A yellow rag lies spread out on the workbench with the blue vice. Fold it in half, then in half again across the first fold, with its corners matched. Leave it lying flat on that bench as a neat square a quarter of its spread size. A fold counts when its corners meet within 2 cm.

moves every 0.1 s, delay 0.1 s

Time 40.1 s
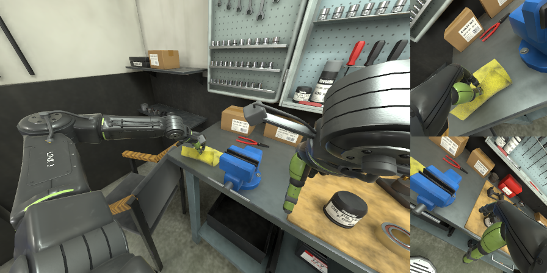C532 R546559292500600500561500579096t515488623i521606624m504606625r487607622l472604602e597514233 L493598370506599509443511418000t516447623i516433625m506455564r490457556l478458551e406541316

hold
hold
hold
hold
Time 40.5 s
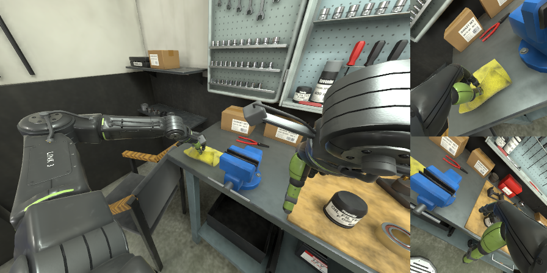C532 R546559292500600500561500579096t515488623i521606624m504606625r487607622l472604602e597514233 L493598370506599509443511418000t516447623i516433625m506455564r490457556l478458551e407541316

hold
hold
hold
hold
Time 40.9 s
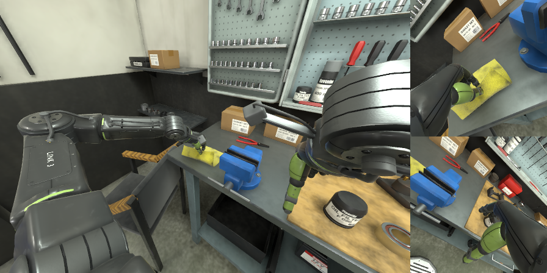C532 R546559292500600500561500579096t515488623i521606624m504606625r487607622l472604602e597514233 L493598370506599509443511418000t516447623i516433625m506455564r490457556l478458551e407541316

hold
hold
hold
hold
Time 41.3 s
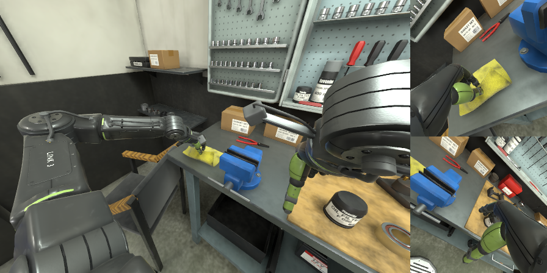C532 R546559292500600500561500579096t515488623i521606624m504606625r487607622l472604602e597514233 L493598370506599509443511418000t516447623i516433625m506455564r490457556l478458551e407541316

hold
hold
hold
hold
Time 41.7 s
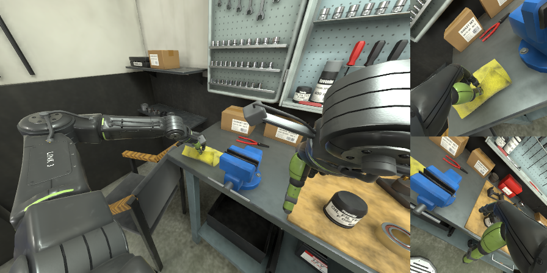C532 R546559292500600500561500579096t515488623i521606624m504606625r487607622l472604602e597514233 L493598370506599509443511418000t516447623i516433625m506455564r490457556l478458551e407541316

hold
hold
hold
hold
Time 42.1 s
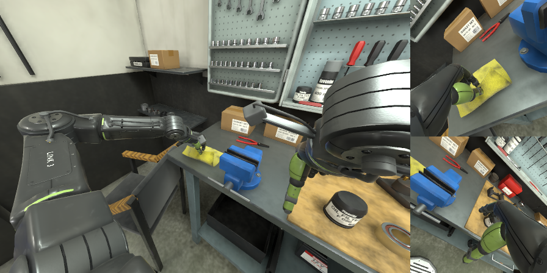C532 R546559292500600500561500579096t515488623i521606624m504606625r487607622l472604602e597514233 L493598370506599509443511418000t516447623i516433625m506455564r490457556l478458551e407541316

hold
hold
L501499501
L509499509499499501500
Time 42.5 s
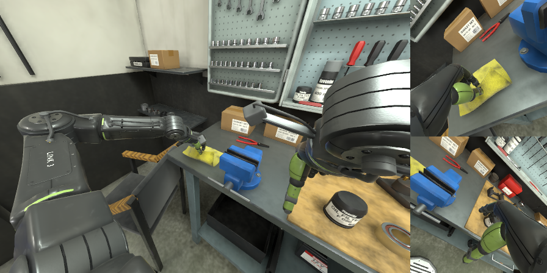C532 R546559292500600500561500579096t515488623i521606624m504606625r487607622l472604602e597514233 L493598370506599509443511418000t516447623i516433625m506455564r490457556l478458551e407541316

L517499517497499502500
L521500522495499503500
L520502523495499504500
L517506523494499504500
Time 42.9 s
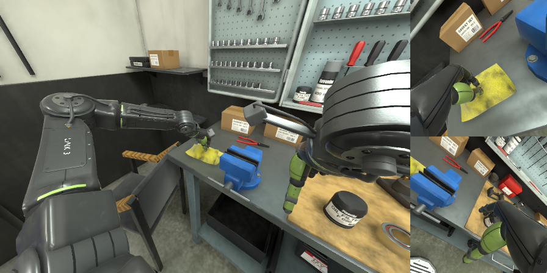C532 R546559292500600500561500579096t515488623i521606624m504606625r487607622l472604602e597514233 L500599378502600503444503417000t516447623i516434625m506455564r490457556l478458551e418531322

L515509520494500504500
L509506511
L502501503499500501500
hold
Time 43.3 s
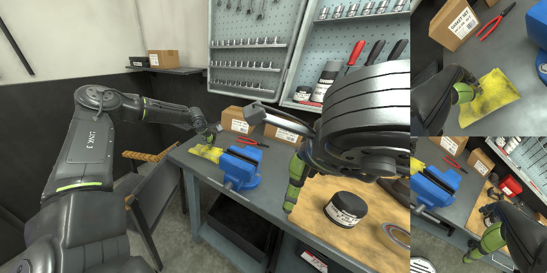C532 R546559292500600500561500579096t515488623i521606624m504606625r487607622l472604602e596514233 L505603385497600496445495417000t516447623i516433625m506455564r490457556l478458551e432528327

hold
hold
hold
hold
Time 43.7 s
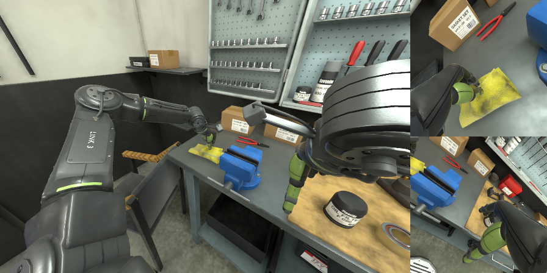C532 R546559292500600500561500579096t515488623i521606624m504606625r487607622l472604602e597514233 L505602385497600495445494417000t516447623i516433625m506455564r490457556l478458551e432528327

hold
hold
L504503502498500501500
L507507506496500502500
L509510508496500503500
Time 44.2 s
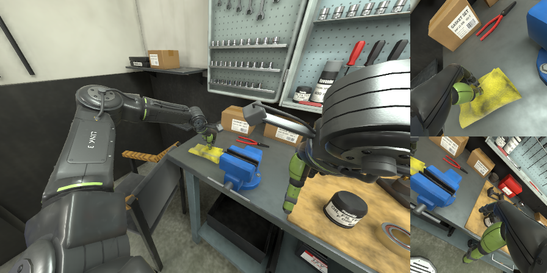C532 R546559292500600500561500579096t515488623i521606624m504606625r487607622l472604602e597514233 L506604386496600493445492417000t516447623i516433625m506455564r490457556l478458551e436529329

L508509508496500503500t501491496
L505504504t500499499i501508498m500501501r500501502l501501501
Lt499513502i500504500m500502506r500501504l501501503
Lt499522502i499502501m500503507r500503507l501503506
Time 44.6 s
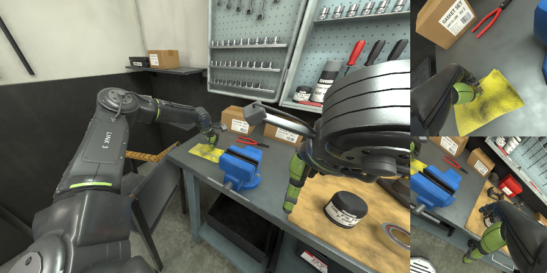C532 R546559292500600500561500579096t515488623i521606624m504606625r487607622l472604602e596514233 L508607389492599488445486417000t516448623i516434625m506455564r490457556l478459551e441531331

Lt500520501i499500501m500500508r500502507l501502507
L500499499t500513500l500501505
Lm500499503
Lr500500502
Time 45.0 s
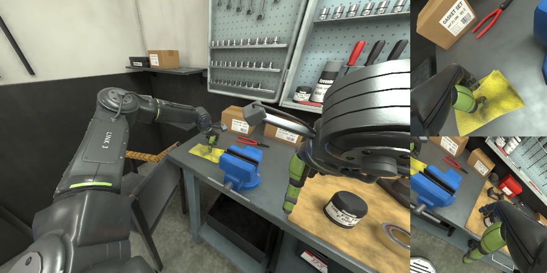C532 R546559292500600500561500579096t515488623i521606624m504606625r487607622l472604602e596514233 L508607389493599489445487417009t515469624i515435626m506457573r490460565l479461559e441531331

Lt500505500i500496500
L502497501t500511500i500490500
L504495505t500505500i500495500
L506491508t500511500i500489500
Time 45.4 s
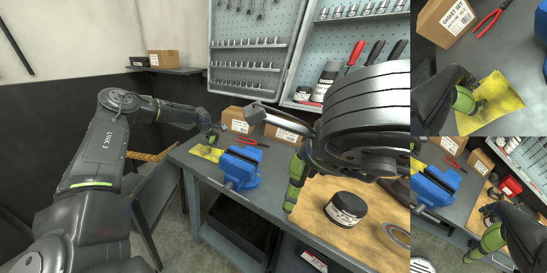C532 R546559292500600500561500579096t515488623i521606624m504606625r487607622l472604602e596514233 L508607390493599489445487417017t515476624i515431626m506457574r490460566l478461559e441531331

L507487508500499500500t500504500i500496500
L505480505501493500500t500513500i500487500
L501477501502485500500
L499480498503482500500
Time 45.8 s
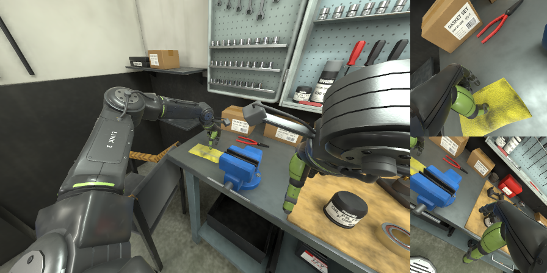C532 R546559292500600500561500579096t515488623i521606624m504606625r487607622l472604602e596514233 L510602393493599488449487415032t515485624i515421626m506457574r490460566l478461559e445530331

L499488497503482500500
L499494498503482501500
L499498498503482501500
L498499498503482500500e507498500
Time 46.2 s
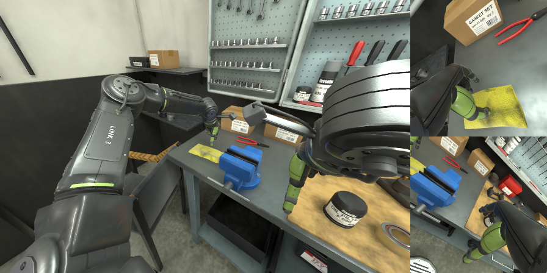C532 R546559292500600500561500579096t515488623i521606624m504606625r487607622l472604602e596514233 L510596393496599491474490404043t515493624i515414626m506457574r490460566l478461559e448523329

L496499496502483500500
L494500496502483500500e505500500
L494499495503482500500e504502501
L494500494503482500500e503503502
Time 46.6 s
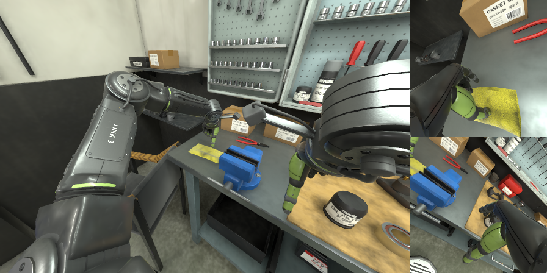C532 R546559292500600500561500579096t515488623i521606624m504606625r487607622l472604602e596514233 L508596393498600494501494400043t515493624i515414626m506457574r490460566l478461559e451521328

L493500495503482500500e505501502
L492501495502482500500e507500501
L491502494502482500500e505502501
L490502493502482501500e503506503
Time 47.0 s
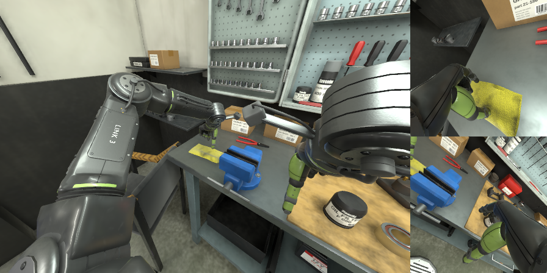C532 R546559292500600500561500579096t515488623i521606624m504606625r487607622l472604602e596514233 L505597391500600497529497404043t515493624i515414626m506457574r490460566l478461559e452522329

L491501494502484500500e503505503
L494501496502490500500
L498500497
hold
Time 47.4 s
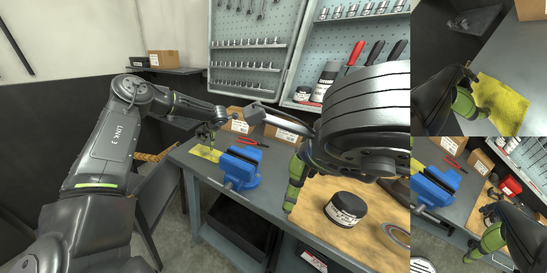C532 R546559292500600500561500579096t515488623i521606624m504606625r487607622l472604602e596514233 L501599389500600500549500413043t515493624i515414626m506457574r490460566l478461559e453523329

hold
L501511499501501501500
L501523499502501501500t500502500i500498500
L501523498
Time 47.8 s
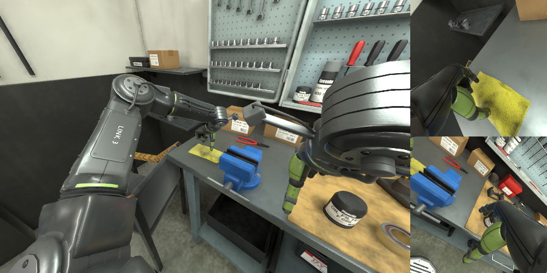C532 R546559292500600500561500579096t515488623i521606624m504606625r487607622l472604602e596514233 L502601389499600501549501413043t515493624i515414626m506457574r490460566l478461559e454524330

L501515498t500502500
L500510498
L500508499
L500504499
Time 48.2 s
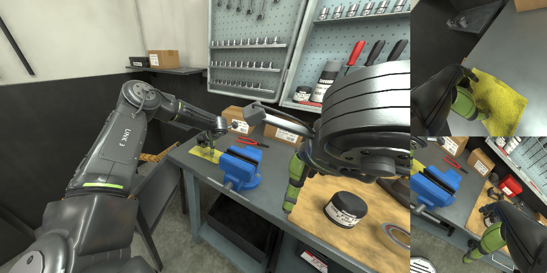C532 R546559292500600500561500579096t515488623i521606624m504606625r487607622l472604602e596514233 L502609389499600502549502413046t515495624i515412626m506457574r490460566l478461559e455527331

hold
hold
L499502499500508500500
L497503498499515500500
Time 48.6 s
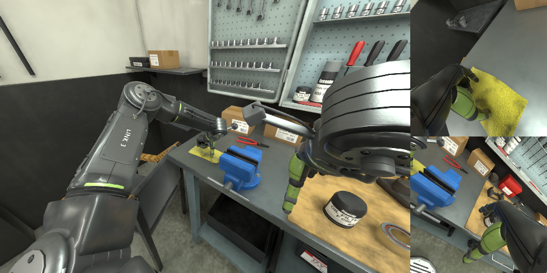C532 R546559292500600500561500579096t515488623i521606624m504606625r487607622l472604602e596514233 L502610390499600502549502413046t515495624i515412626m506457574r490460566l478461559e456528332

L495503497499517501500t500499500
L496503497500518501500i500499500
L497503497500519500500
L496503497500519500500t498499500
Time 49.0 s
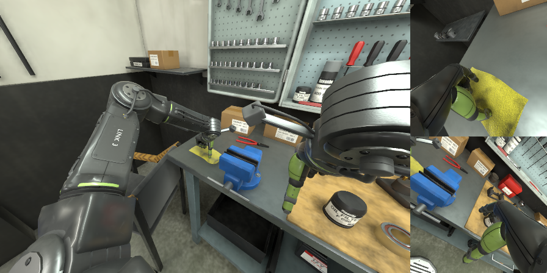C532 R546559292500600500561500579096t515488623i521606624m504606625r487607622l472604602e596514234 L501610389500600501526501404047t516495624i515411626m506457574r490460566l478461559e448527331

L496502496500519501500
L496502496500518501500
L496502496500518500500t498499500i501501499
L495502495500518500500
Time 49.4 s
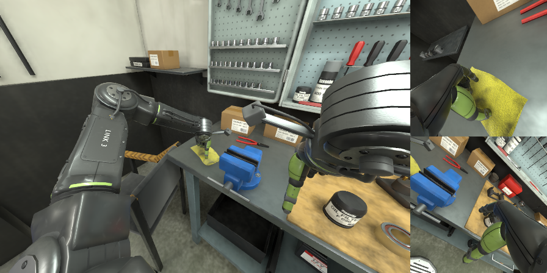C532 R546559292500600500561500579096t515488623i521606624m504606625r487607622l472604602e596514233 L500610389500600501499501400047t516495624i515411626m506457574r490460566l478461559e440528330

L495502495500518500500
L495502495500518500500
L495502496501519500500t498500500
L495502496500519500500i500501501
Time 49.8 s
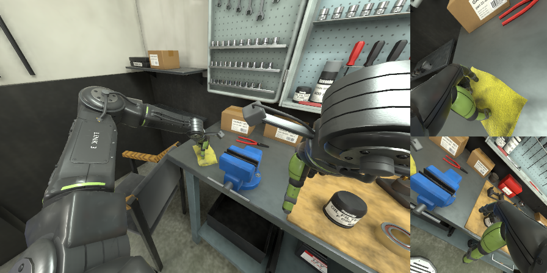C532 R546559292500600500561500579096t515488623i521606624m504606625r487607622l472604602e596514233 L499610387501600501472501404046t515494624i515411625m506457574r490460566l478461559e431530328

L495503495500518501500
L495502495500518501500
L495503494500518500500
L495503495500518500500t500501500
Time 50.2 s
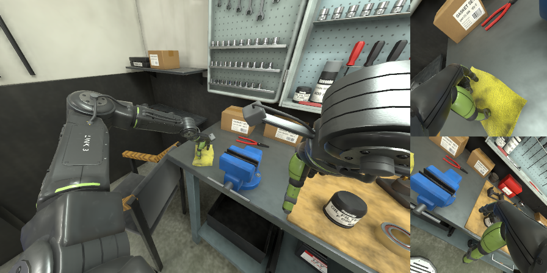C532 R546559292500600500561500579096t515488623i521606624m504606625r487607622l472604602e597514233 L497610386500600501447501415046t514494624i515410625m506457574r490460566l478461559e426532326

L494503494499519500500
L495503494499519500500
L495503494500518500500
L494503494500518501500i500502500
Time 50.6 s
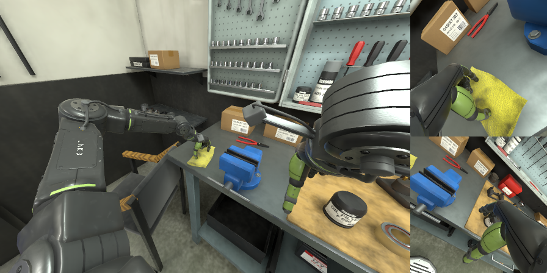C532 R546559292500600500561500579096t515488623i521606624m504606625r487607622l472604602e597514233 L496610384501600501426502433046t515494624i515411625m506457574r490460566l478461559e420537325

L494503494499519501500t500501500
L495503494499518500500i500503501
L497503495499511500500t501502500i501503501
hold
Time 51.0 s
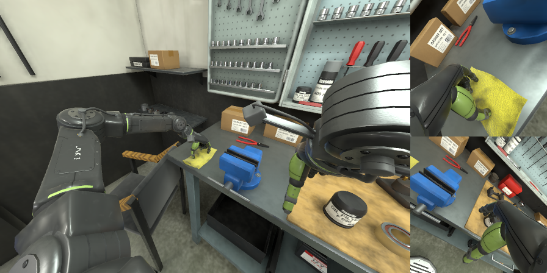C532 R546559292500600500561500579096t515488623i521606624m504606625r487607622l472604602e597514233 L494610383501600501411502455046t515495624i514411625m506457574r490460566l478461559e417542325

Lt501502500
L498503497t501501500
L498502497t502503500i502500500
L499497497t502504500
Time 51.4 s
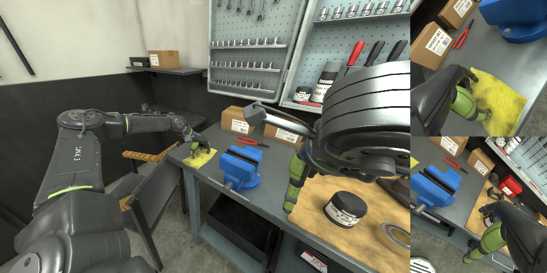C532 R546559292500600500561500579096t515488623i521606624m504606625r487607622l472604602e597514233 L494610382502600501410502457047t516496624i514411626m506457574r490460566l478461559e417543325

L499490497500500500500i501500500e500492498
L498481495502498499500t499501500i500499500e494489493
L495475492503495498500t498499500e485493488
L489483487504490495500t498498500i499499500
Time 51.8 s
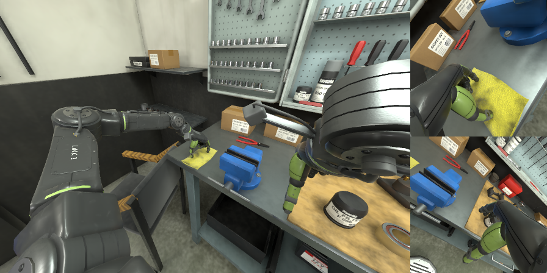C532 R546559292500600500561500579096t515488623i521606624m504606625r487607622l472604602e597514233 L493606381502600502410503456050t517499624i516411626m506457574r490460566l478461559e416540323

L486494483506487493500t498493500i499505500
L486500480507486492500t499487500i499511500
L487501480507486491500t500487500i500511500
L488502480507486491500t500489500i500511500
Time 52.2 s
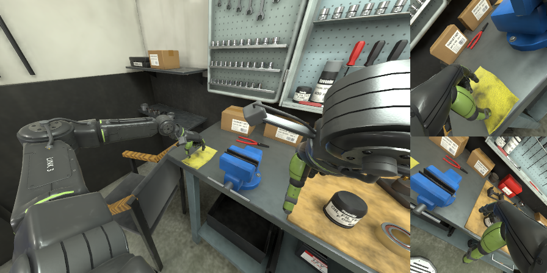C532 R546559292500600500561500579096t515488623i521606624m504606625r487607622l472604602e597514233 L488602375511599511420515442041t515492624i515416626m506457574r490460566l478461559e402549314

L488503481507486492500t500497500i500503500r500500499
L487504481508485492500t501493499i501507499m500500498r500499498l501500499
L487505482507486493500t500498500i500502500m500499500r500499500l501500500
L492502489504491496500t500499500i500503500m500500501e498524480
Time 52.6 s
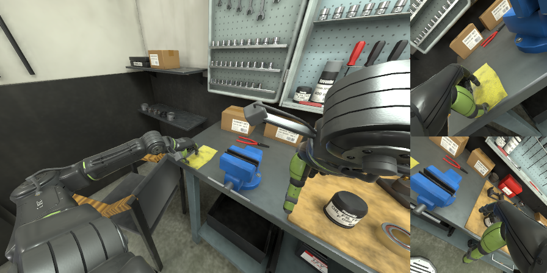C532 R546559292500600500561500579096t515488623i521606624m504606625r487607622l472604602e597514233 L483604368521594525438533429026t515482624i515425625m506457574r490460565l479461559e394581299

Lt500495500i500507499m500500499r500500499l500500499
Lt500500501i500499500m500500501r500501500l500500501
Lt500501500i500498500l500500501
Lm500500501r500500501
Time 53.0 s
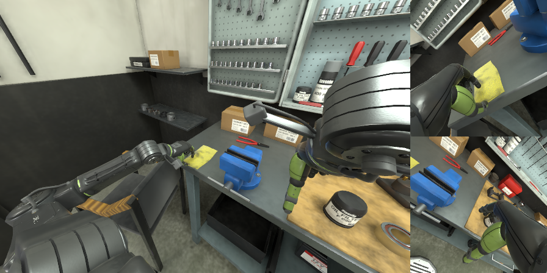C532 R546559292500600500561500579096t515488623i521606624m504606625r487607622l472604602e597514233 L481604366523593530445538426020t515478624i515430625m506457573r490460565l479461559e394587295

Lt500501500
L500505498
L500515498499501501500
L501520499
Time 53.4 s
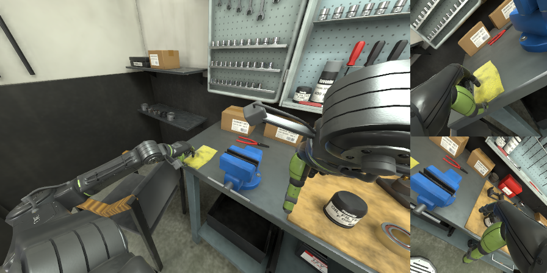C532 R546559292500600500561500579096t515488623i521606624m504606625r487607622l472604602e597514233 L481605366522593530445537426024t515480624i515427625m506457574r490460566l479461560e394587294

L501518499
L500511499
L500504499
L500503498499500501500
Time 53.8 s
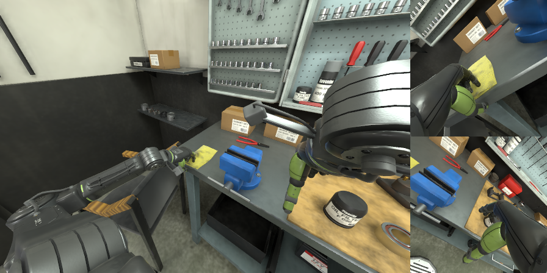C532 R546559292500600500561500579096t515488623i521606624m504606625r487607622l472604602e597514233 L481612366522593529444537426024t515480625i515427625m506457574r490460566l479461560e394590293

L500503499
Li500501500
L499503497
L496503493500500500500
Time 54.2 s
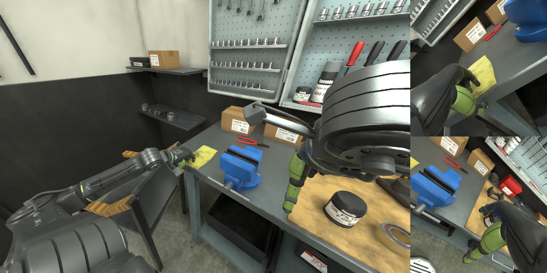C532 R546559292500600500561500579096t515488623i521606624m504606625r487607622l472604602e597514234 L481612366522593530444537426024t515480625i515426625m506457574r490460566l479461560e394590293

L493502490
L493502489500500500500i500505500
L494502491
Li501506500
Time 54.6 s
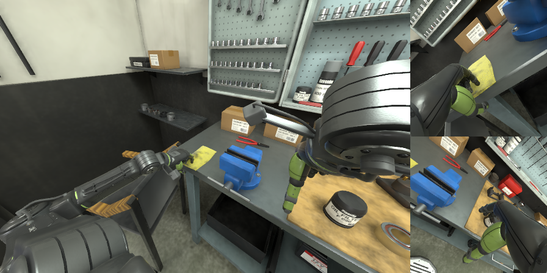C532 R546559292500600500561500579096t515488623i521606624m504606625r487607622l472604602e597514233 L479613362523592531444538427026t515480625i515423625m506457574r490460566l479461560e393592288

Li501507500
hold
Li501508500
Lt500495500i501503500
Li501501500
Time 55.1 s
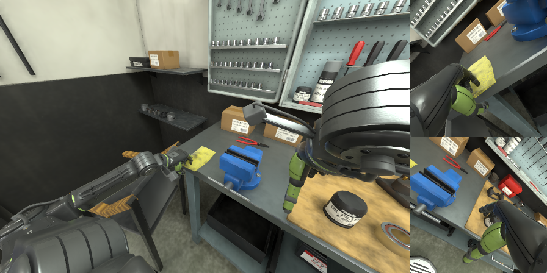C532 R546559292500600500561500579096t515488623i521606624m504606625r487607622l472604602e597514234 L478612362523592531444539427025t515480625i515424626m506457574r490460566l479461560e392593286

Lt500495500i500501499
Lt500495500
Lt500496500
Lt500496500i501501500
